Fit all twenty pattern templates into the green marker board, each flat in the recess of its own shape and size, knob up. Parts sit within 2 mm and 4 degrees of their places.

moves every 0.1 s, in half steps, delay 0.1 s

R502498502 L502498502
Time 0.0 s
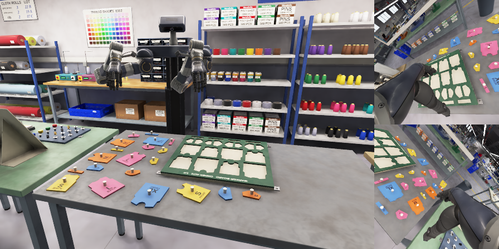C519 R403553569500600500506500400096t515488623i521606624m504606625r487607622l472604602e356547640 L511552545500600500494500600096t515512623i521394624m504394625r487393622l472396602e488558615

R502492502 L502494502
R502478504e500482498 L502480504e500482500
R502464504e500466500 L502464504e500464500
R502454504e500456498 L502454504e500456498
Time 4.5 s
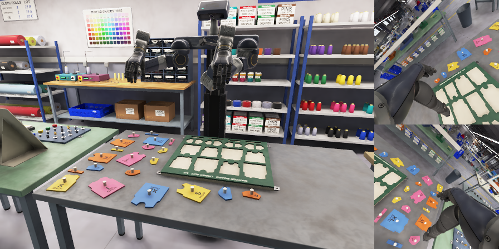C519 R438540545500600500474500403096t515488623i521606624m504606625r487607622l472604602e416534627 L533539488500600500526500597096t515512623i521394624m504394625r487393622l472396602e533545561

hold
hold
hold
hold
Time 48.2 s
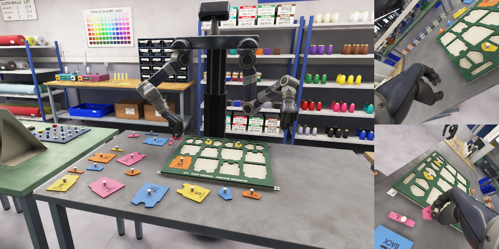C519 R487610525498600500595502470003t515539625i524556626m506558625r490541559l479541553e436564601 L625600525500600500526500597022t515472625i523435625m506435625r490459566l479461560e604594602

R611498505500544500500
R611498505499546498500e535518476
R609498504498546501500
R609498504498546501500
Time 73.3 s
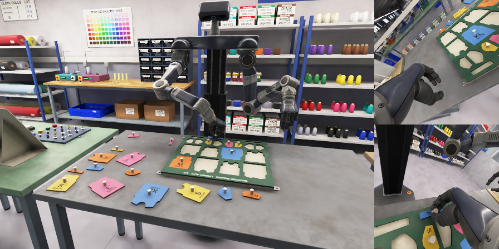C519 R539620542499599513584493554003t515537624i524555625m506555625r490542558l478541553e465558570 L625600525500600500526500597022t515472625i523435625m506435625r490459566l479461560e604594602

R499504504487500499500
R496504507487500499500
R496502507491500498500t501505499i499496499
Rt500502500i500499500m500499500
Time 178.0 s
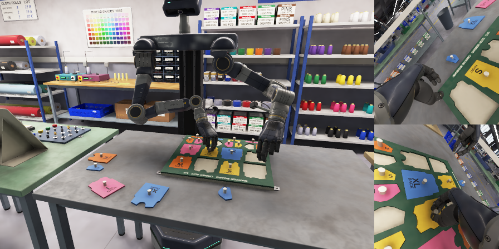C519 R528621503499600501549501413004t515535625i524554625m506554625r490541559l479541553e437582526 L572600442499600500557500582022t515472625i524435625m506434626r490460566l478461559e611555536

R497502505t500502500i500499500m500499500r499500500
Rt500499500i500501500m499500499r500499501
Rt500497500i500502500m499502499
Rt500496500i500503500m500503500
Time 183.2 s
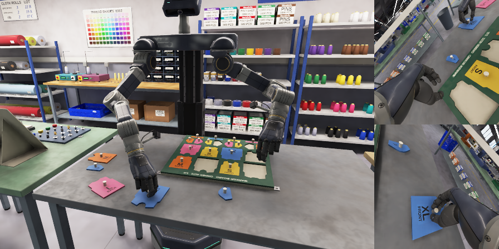C519 R465624422500600500557500418010t515534625i524559626m506560626r490540566l478539560e415563512 L572600442499600500557500582022t515472625i524435625m506434626r490460566l478461559e611555536

Rt500507499i499499499m500500499
Rt500505499i499497499m500498499
Rt500509497i498495498m499496498r500501498l501501498
Rt501507497r500500497
R499498502l501500497
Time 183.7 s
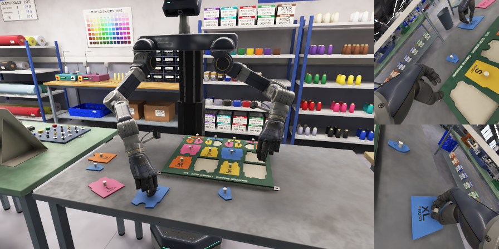C519 R465624422500600500557500418004t515538625i524557626m506558626r490540565l479539559e415563512 L572600442499600500557500582022t515472625i524435625m506434626r490460566l478461559e611555536

R499482504r500500497l500500497
R504462507
R515444519r500500497l500500498
R531438531498498501500r500501497l501501498e480486501
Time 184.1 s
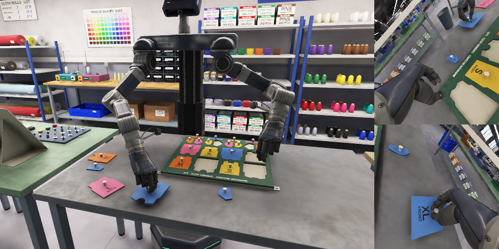C519 R466619423500600500557500418004t515538625i524556626m506557625r490540562l478540556e414562512 L572600442499600500557500582022t515472625i524435625m506434626r490460566l478461559e611555536

R553454552e485494506
R572476568500496500500e496508509
R582490575498496501500r500501499l500501499e509518510
R583496577498496501500e515520508
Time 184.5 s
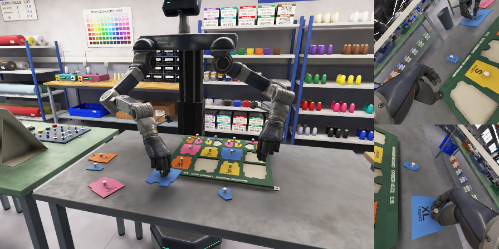C519 R479610435499600498559499419004t515538625i524556626m506557625r490541559l479541554e411562514 L572600442499600500557500582022t515472625i524435625m506434626r490460566l478461559e611555536

R583500579e521520503
R583500577498496501500e527518499
R583498577
R581498578498496501500
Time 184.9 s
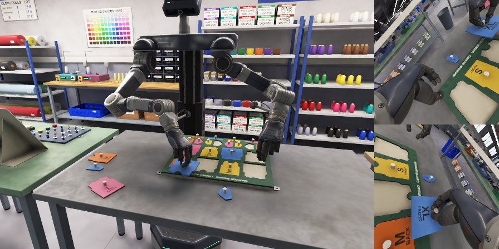C519 R500610454499600497561498421004t515538625i524556626m506557625r490541559l478541553e417568516 L572600442499600500557500582022t515472625i524435625m506434626r490460566l478461559e611555536

R574500569 L499498502
R564502560501498502500
R551506551501498502500e531504492
R539510539498498501500e524504496
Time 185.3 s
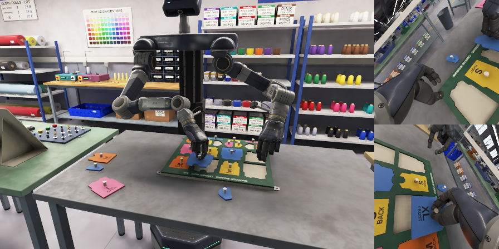C519 R514611466498600496563499422004t515538625i524556626m506557625r490541559l478541553e424570515 L572600442499600500557500582022t515472625i524435625m506434626r490460566l478461559e611555536

R525512524t500507498r500501499
R512514513499498498500
R504510507
R499504504500500500500
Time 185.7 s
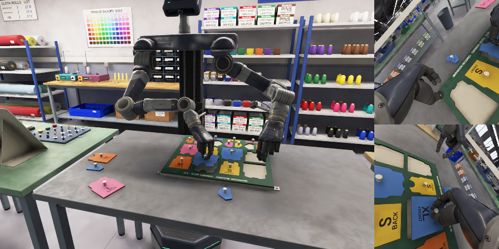C519 R519614471498600495564498423004t515538625i524556626m506557625r490542558l478541553e428572515 L572600442499600500557500582022t515472625i524435625m506434626r490460566l478461559e611555536

hold
R499500502
hold
hold
R498508501504498499500
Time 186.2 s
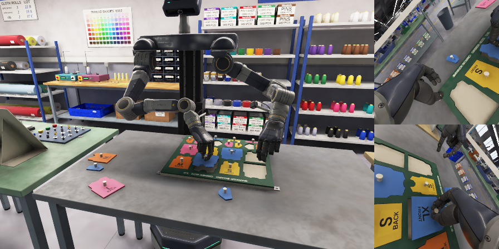C519 R519615471498600496563498423004t515538625i524556626m506557625r490542558l478541553e428572515 L572600442499600500557500582022t515472625i524435625m506434626r490460566l478461559e611555536

R498520501506496498500
R498520501504496499500
R499514502502498499500
R499508504
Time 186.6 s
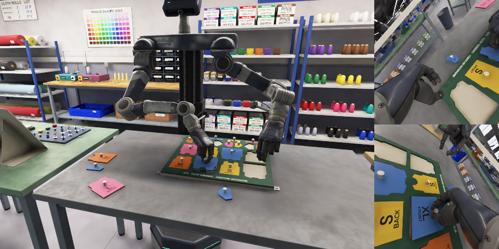C519 R519619470498600499565500424004t515538625i524556626m506557625r490542558l478541553e428572516 L572600442499600500557500582022t515472625i524435625m506434626r490460566l478461559e611555536

R501504504
R503500505
R506500507
R503504505501500498500
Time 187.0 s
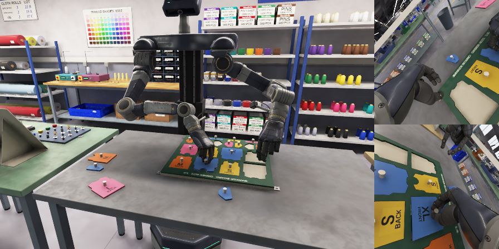C519 R520620471498600499565500424004t514538625i524556626m506557625r490542558l478541553e428573516 L572600442499600500557500582022t515472625i524435625m506434626r490460566l478461559e611555536

R498504501503500495500
R496504501502500493500
R494502500t500506498i500498499m500498499
R496500501t500502500i500499500m500499500
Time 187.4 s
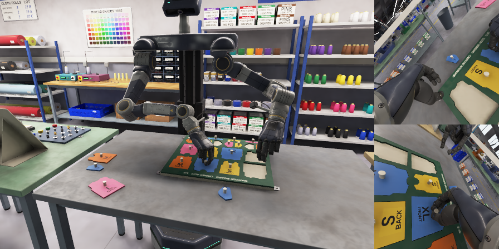C519 R520621471502600501565499424003t514537625i523555626m506557625r490542558l478541553e427574517 L572600442499600500557500582022t515472625i524435625m506434626r490460566l478461559e611555536

Rt500499500i500501500m500501500
Rt500498500i499502500m500502500
Rt500496500i500503500m500503500
Rt500495500i500504500m500504500
Rt500492500i500509500m500508500r500498503l500498502
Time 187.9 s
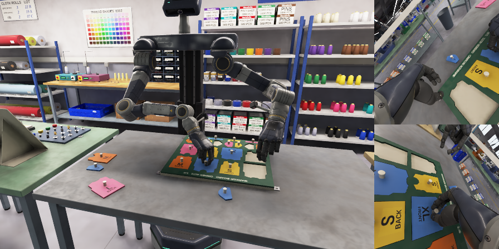C519 R520621471502600501565499424009t514534625i523558626m506560626r490542558l478541553e427574518 L572600442499600500557500582022t515472625i524435625m506434626r490460566l478461559e611555536

Rt501493500i500507500m500505500r500499505l500499504
Rt501496500l500500503
Rr500500503l500500503
Rt500501500m501500500r500500502
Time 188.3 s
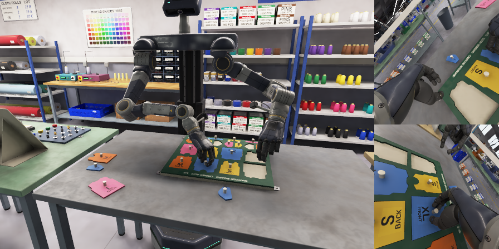C519 R519621471502600501565499424023t515528625i524565626m506565626r490541563l478540557e427574518 L572600442499600500557500582022t515472625i524435625m506434626r490460566l478461559e611555536

Rr500500502
Rr500500502l500500501
hold
Rr500499501
R499496502t500497499i500503500m500503500
R497478503t500496499l501499501
R491458505499498498500m500503500e488484487
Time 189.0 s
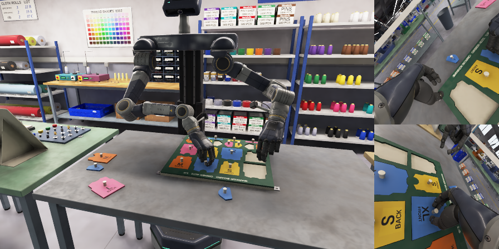C519 R519620471502600501565499424025t515527624i524567626m507567626r490540566l478540558e427574518 L572600442499600500557500582022t515472625i524435625m506434626r490460566l478461559e611555536

R469452508499488498500t500498500
R440456514500476500500
R412472519501464502500
R392490523501454502500t500504501i500497500m500496500
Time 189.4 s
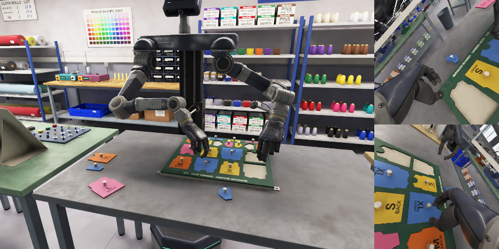C519 R510611473502600500574499433029t515524624i524568626m507569626r490540566l479539559e419571518 L572600442499600500557500582022t515472625i524435625m506434626r490460566l478461559e611555536

R386498524500452500500t501504499i500497499m500497499e405474546
R384498525500452500500t500503500i500497500m500497500
R384500525502450501500i500499500
R384500525502450501500
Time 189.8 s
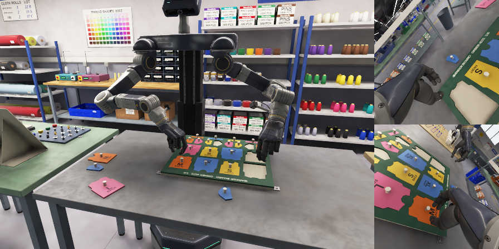C519 R485610478501600500593499464022t515528624i524565625m507566625r490540566l479539559e398566528 L572600442500600500557500582022t515472625i524435625m506434626r490460566l478461559e611555536

R384500525500452500500
R384500525500452500500
R384500525501450502500e466474528
R384500525501450502500e470470520
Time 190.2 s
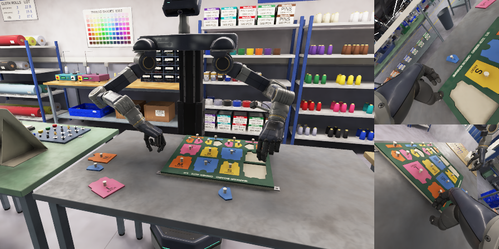C519 R460610483501600500600499500022t515528624i524565626m507565626r490540566l479539559e387562539 L572600442499600500557500582022t515472625i524435625m506434626r490460566l478461559e611555536

R384500523501452502500e476472517
R384498523502452499500e478470510
R383500525502452499500e479468506
R383500525501452502500e482468503
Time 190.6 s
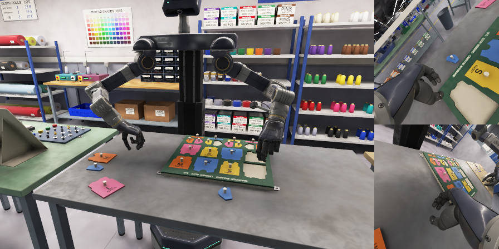C519 R434610488501600500593499537022t515528624i524565626m507565626r490540566l479539559e381556544 L572600442499600500557500582022t515472625i524435625m506434626r490460566l478461559e611555536

R384500525501452502500e484468500
R386500524501452502500e485466498
R396500522500456500500e487466497
R410504520500462500500e486454487
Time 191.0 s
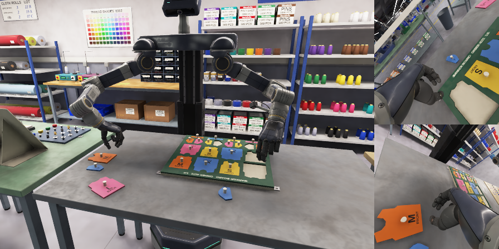C519 R407610494501600500571500570022t515528624i524565626m507565626r490540566l479539559e377547545 L572600442500600500557500582022t515472625i524435625m506434626r490460566l478461559e611555536

R429516515501470502500e491464490
R449526512501478502500e499486490
R471528508501486502500e504504493
R486524504e506508490
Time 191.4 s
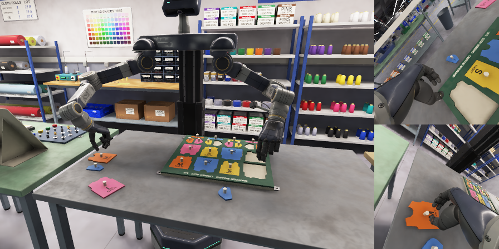C519 R395614496500600500559500581022t515528624i524565626m507565626r490540566l479539559e375543544 L572600442500600500557500582022t515472625i524435625m506434626r490460566l478461559e611555536

R495516503e504506493
R499506502e503504495
hold
hold
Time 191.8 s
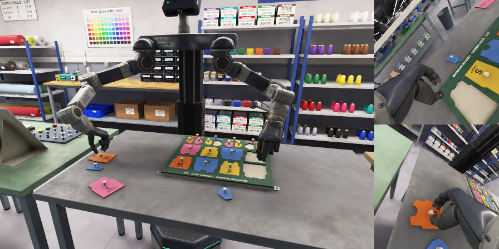C519 R394617496500600500558500582022t515528624i524565626m507565626r490540566l479539559e376544543 L572600442500600500557500582022t515472625i524435625m506434626r490460566l478461559e611555536

R501516504
R502532506
R501532504
R501522502t500504500i500495500m500495500
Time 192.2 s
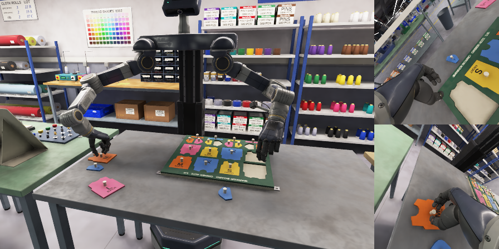C519 R394622497500600500558500582022t515528624i524565626m507565626r490540566l479539559e377546543 L572600442500600500557500582022t515472625i524435625m506434626r490460566l478461559e611555536

R501510502498498501500t500505500i500494500m500494500
Ri500494500m500494500
Rt500504500i500494500m500494500
R499502502t500504500i500494500m500494500
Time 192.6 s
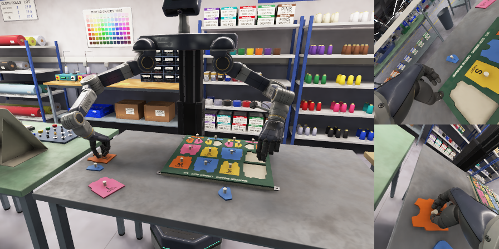C519 R394624497500600499557501582012t515532624i524560626m507559626r490540566l479539559e377547543 L572600442500600500557500582022t515472625i524435625m506434626r490460566l478461559e611555536

Rt500499500i500493500m500494500
Rt500501499
Rt501506498i499498498m499498498r500500499
R501498502t501510497r500500497l500500497
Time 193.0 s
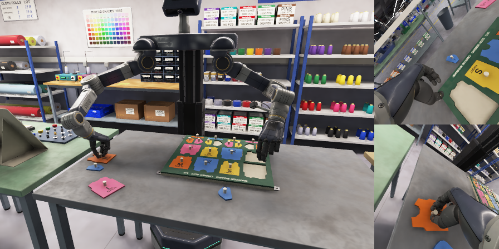C519 R394624497500600499557501582006t515532624i524553626m507553626r490540566l479539559e377547543 L572600442499600500557500582022t515472625i524435625m506434626r490460566l478461559e611555536

R501482502t501510498i500499499m500498499
R505460503500502500500m500497499r500500497
R521442503500508500500t500505499i499496499m500496498r500500497l501501498e488478509
R542438501500516500500m499495498l501501498e489480511
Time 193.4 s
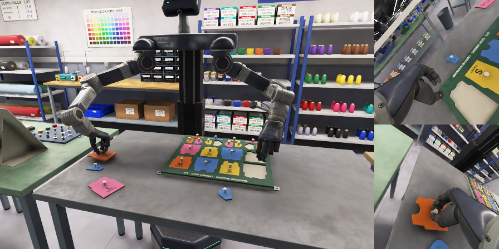C519 R395618497500600499558501581004t515536624i524555626m506555626r490540562l479539556e377546544 L572600442500600500557500582022t515472625i524435625m506434626r490460566l478461559e611555536

R573456501500528500500e495498512
R598480501500536500500t500506499r500501498l500500498e503518512
R608494500500540500500e508528508
R610498500499540498500e510530508
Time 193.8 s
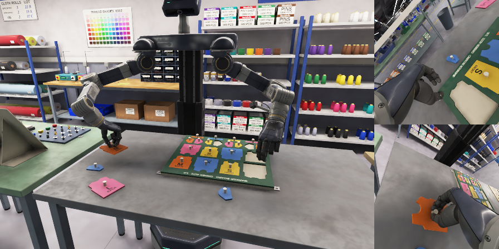C519 R413611497499600499575501566004t515535624i523554625m506554626r490540560l479540554e375545547 L572600442500600500557500582022t515472625i524435625m506434626r490460566l478461559e611555536

R610498502499540498500m500497498r499501499l500501499e512532505
R610500502499542498500e515532500
R610500500499542498500e515530496
R610500500500540500500e518528491
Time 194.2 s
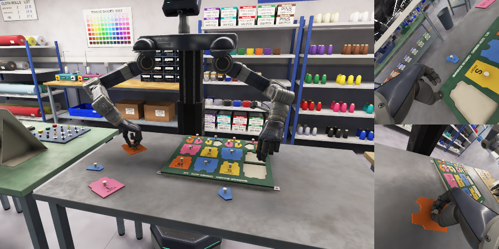C519 R438610496499600500592501540004t515535625i523554625m506554625r490541559l478541553e378552548 L572600442500600500557500582022t515472625i524435625m506434626r490460566l478461559e611555536

R610500500498540501500e521528484
R610500500498540499500t499506498r500501499e523526479
R610500500499540498500e528526472
R610500500500542500500e533526462
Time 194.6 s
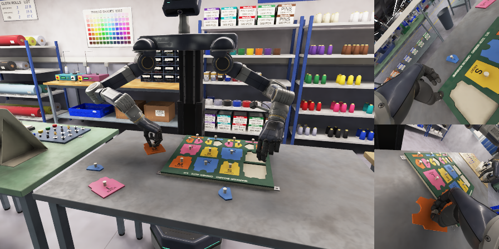C519 R462610496499600501600501510004t515535625i523554625m506554625r490542558l478541553e382558545 L572600442500600500557500582022t515472625i524435625m506434626r490460566l478461559e611555536

R610500502498542501500e540528456
R610500502498540499500e552530453
R610500500498540499500
R610500500498540499500
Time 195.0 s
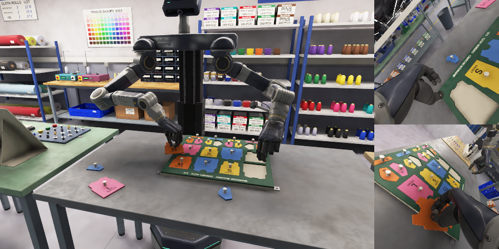C519 R487610495499600501598502479004t514535624i523554625m506554625r490542558l478541553e391563535 L572600442500600500557500582022t515472625i524435625m506434626r490460566l478461559e611555536

R610500500498542501500
R605500499498540501500
R587502499498532501500
R562506500498524501500
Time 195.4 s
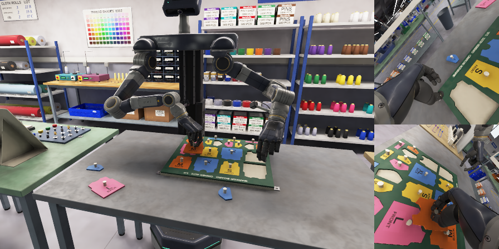C519 R511610495499600502587502451004t514535624i523554625m506554625r490542558l478541553e411573525 L572600442499600500557500582022t515472625i524435625m506434626r490460566l478461559e611555536

R537506500498516499500
R517504502498508499500
R505502503
hold
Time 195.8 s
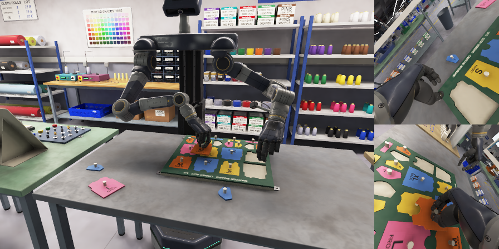C519 R518612495499600502581501442004t514535624i523554625m506554625r490542558l478541553e421576522 L572600442499600500557500582022t515472625i524435625m506434626r490460566l478461559e611555536

hold
hold
B499506500
B497516500
B495526500
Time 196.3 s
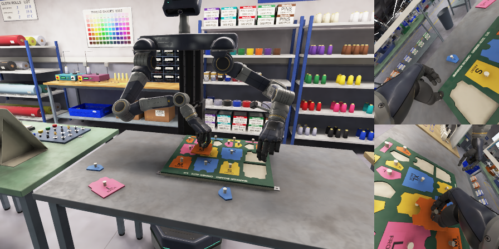C519 R519611495500600501582501442004t514535624i523554625m506554625r490542558l478541553e422576522 L572600442500600500557500582022t515472625i524435625m506434626r490460566l478461559e612555536

B494536500
B493544501
B491550501
B490554501
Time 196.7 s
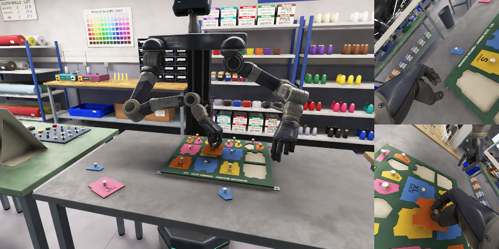C519 R534611493500600501582501442004t514535624i523554625m506554625r490542558l478541553e437576521 L588600440500600500557500582022t515472625i524435625m506434626r490460566l478461559e627555534

B490555500
B491554500
B491551501
B492546501
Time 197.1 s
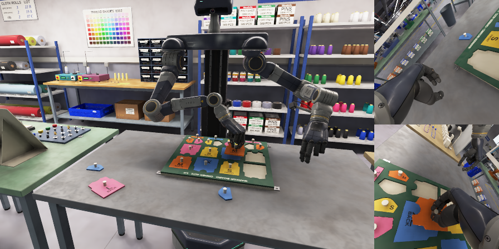C519 R560612491499600501582501442004t514535624i523554625m506554625r490542558l478541553e462576519 L614600438499600500557500582022t515472625i524435625m506434626r490460566l478461559e652555532

B493539500
B495531500
B497521500
B498510500
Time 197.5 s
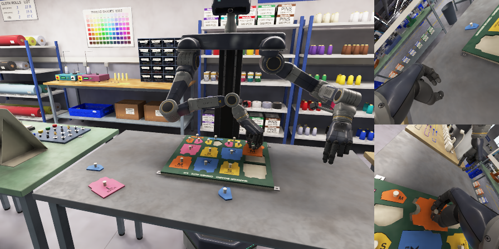C519 R578612490499600501582501443004t514535624i523554625m506554625r490542558l478541553e480576517 L632600437499600500557500582022t515472625i524435625m506434626r490460566l478461559e670555531

hold
Rt499506498i500497499
hold
hold
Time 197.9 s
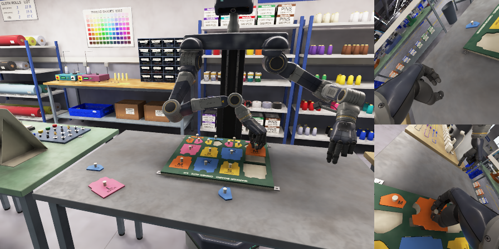C519 R579611490500600501582501442004t514535624i524554625m506554625r490542558l478541553e482576517 L633600437500600500557500582022t515472625i524435625m506434626r490460566l478461559e673555531

hold
hold
hold
hold
